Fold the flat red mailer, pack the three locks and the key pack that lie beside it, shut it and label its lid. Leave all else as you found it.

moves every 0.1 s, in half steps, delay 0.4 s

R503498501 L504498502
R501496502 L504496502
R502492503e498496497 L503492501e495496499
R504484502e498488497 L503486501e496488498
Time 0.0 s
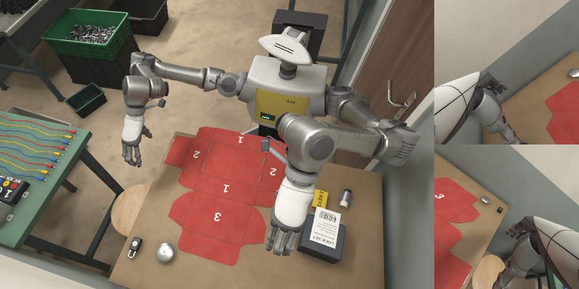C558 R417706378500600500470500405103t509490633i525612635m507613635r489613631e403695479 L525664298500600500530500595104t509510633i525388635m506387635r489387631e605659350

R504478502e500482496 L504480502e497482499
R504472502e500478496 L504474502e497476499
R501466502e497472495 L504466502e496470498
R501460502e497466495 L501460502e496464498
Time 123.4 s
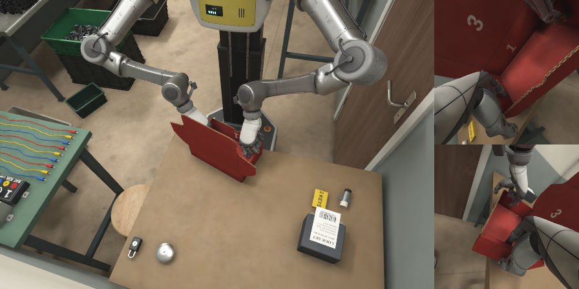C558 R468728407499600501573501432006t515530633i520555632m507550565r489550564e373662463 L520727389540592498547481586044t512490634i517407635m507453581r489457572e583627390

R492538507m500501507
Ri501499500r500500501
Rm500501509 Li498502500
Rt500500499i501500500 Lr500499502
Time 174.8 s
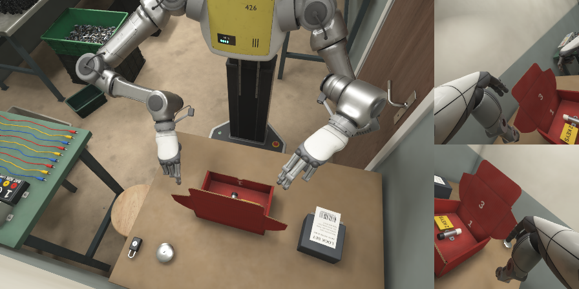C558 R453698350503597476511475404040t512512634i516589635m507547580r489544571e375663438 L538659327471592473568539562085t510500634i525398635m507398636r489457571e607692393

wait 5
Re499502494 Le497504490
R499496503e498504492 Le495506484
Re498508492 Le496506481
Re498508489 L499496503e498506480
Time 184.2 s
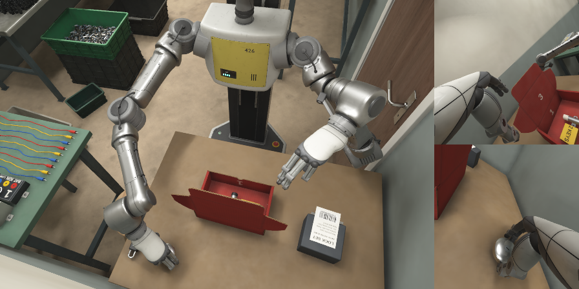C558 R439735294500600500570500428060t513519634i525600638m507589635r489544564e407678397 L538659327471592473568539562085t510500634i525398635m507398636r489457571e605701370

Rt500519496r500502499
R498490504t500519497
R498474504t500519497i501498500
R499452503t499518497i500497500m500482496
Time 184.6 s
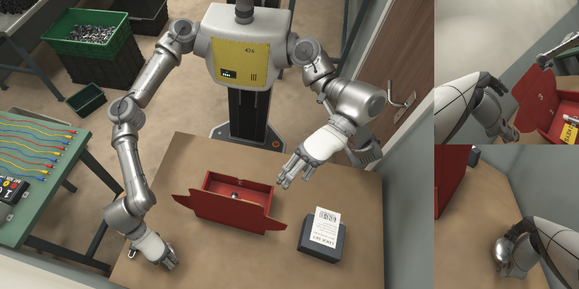C558 R439735294500600500570500428059t513519634i525600638m506589635r489545561e407678397 L538659327471592473568539562085t510500634i525398635m507398636r489457571e605701370

R500434504t499518496
R493424520500504500500t499518496
R484426547500512500500t499519496i500498500m500481496e438466537
R472442570500518500500t499519497e415470560
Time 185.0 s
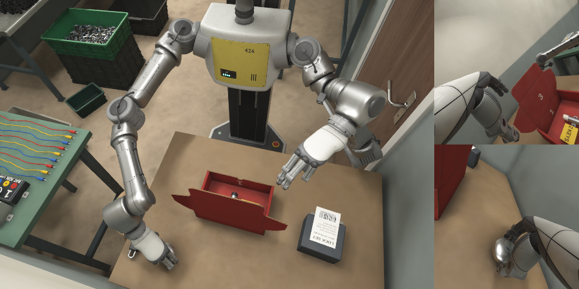C558 R438733294500600500570500428058t513519634i525599638m506589635r489547560e406677397 L537659327471592473568539562085t510500634i525398635m507398636r489457571e605701370

R466458588501522497500t499519497
R463470594501524497500t499519497
R462474597502526499500t499519496
R465474598502526499500t499519496
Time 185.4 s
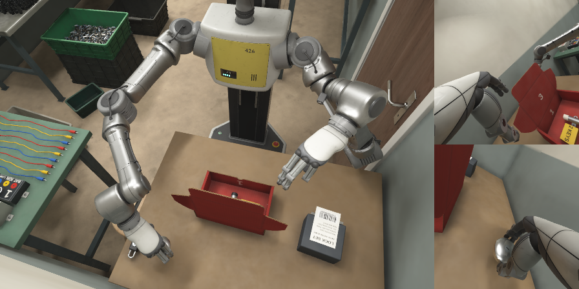C558 R437719298499600500567501425057t513519634i525596638m506589635r489547560e398670402 L538659327471592474568539562085t510500634i525398635m507398636r489457571e605701370

R470472597502526499500t499519496
R486476597502528499500t499519496
R513480595502532499500t498519496
R543486584502532499500t498519496
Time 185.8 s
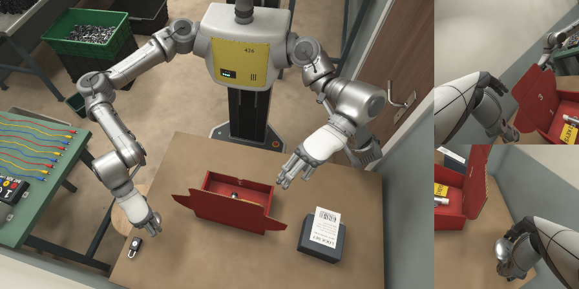C558 R429711318499600500552500415057t513519634i525595638m506589636r489547560e379666419 L537659327471592473568539562085t510500634i525398635m507398636r489457571e605701370

R572492566502528499500t498519496e501500495
R589498552503526501500t498519496e518504464
R597500542503528501500t498519496e532508441
R600502527502528499500t498519496
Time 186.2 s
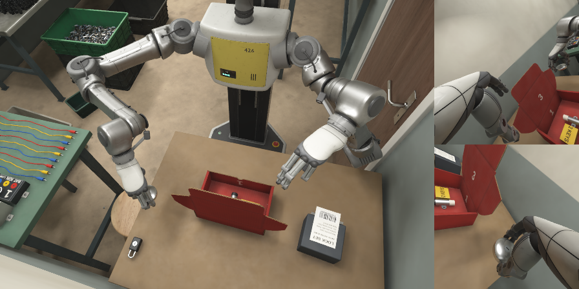C558 R426706338500600499532499405057t513519634i525595638m506589636r489547560e367662436 L537659327471592473568539562085t510500634i525398635m507398636r489457571e605701370

R600504503500528500500t498519496m501481496
R598508481500526500500t498519496
R595510464500526500500t498519496
R590508456500526500500t497519496
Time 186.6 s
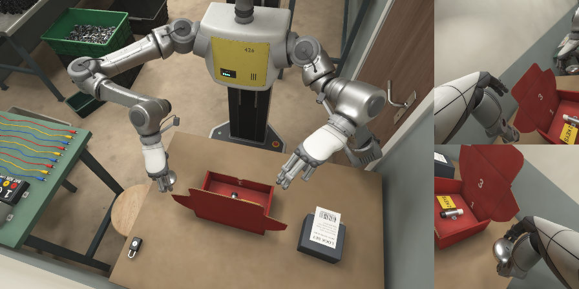C558 R444705351500600500511500401057t513519634i525595638m506589636r489547560e370663431 L537659327471592473568539562085t510500634i525398635m507398636r489457571e605701370

R583508455500524500500t498519496e593506426
R571508462500520500500t498519497e582502442
R554506473498514501500t498519497e566504458
R532504483498508501500t498519496e541504475
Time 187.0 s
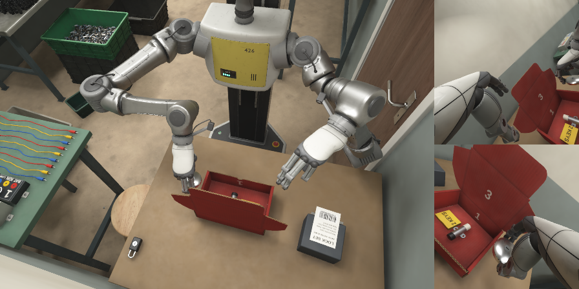C558 R465707347500600500490500401057t513519634i525595638m508590636r489547560e387667411 L537659327471592473568539562085t510500634i525398635m507398636r489457571e605701370

Rt498519496
R499498503499502498500t498519496
Rt498519496
Rt498519496
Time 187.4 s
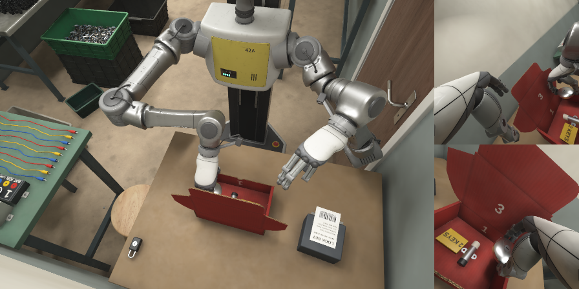C558 R481710339499600501475501403057t513519634i525595638m508589636r489547560e405668397 L538659327471592474568539562085t510500634i525398635m507398636r489457571e605701370

R500506504t498519496
R502522508t498519496
R502538508t498519496
R501554506t498519496
